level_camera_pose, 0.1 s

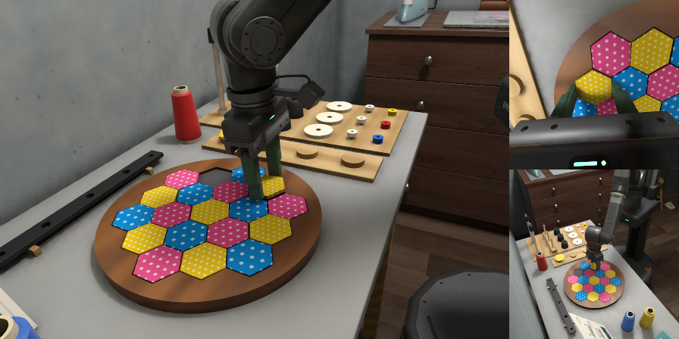R -3 298 472, 7 100 0, -47 3 -88, 54. Camera 334, -4 51 86, 100 7 0
R499575368507600500453503412054

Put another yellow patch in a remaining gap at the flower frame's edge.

R499575368506600500453503412049
